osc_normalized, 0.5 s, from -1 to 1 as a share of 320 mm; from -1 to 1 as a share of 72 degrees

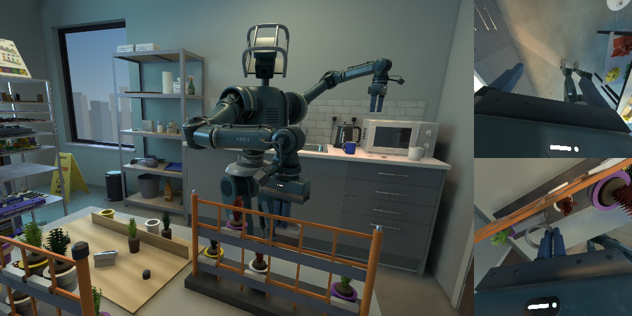R 474 -473 202, -1 -1 -100, -99 -16 1, 4. L 419 405 485, 0 0 -100, 0 -100 0, 110. Base. Camera 759 -928 482, -68 70 -22, 71 70 3

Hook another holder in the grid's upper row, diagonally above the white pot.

[0.012, -0.033, -0.013, 0.016, 0.002, 0.021, 1.00, 0.000, 0.000, 0.000, 0.000, 0.000, 0.000, -1.00, 0.000, 0.000, 0.000]
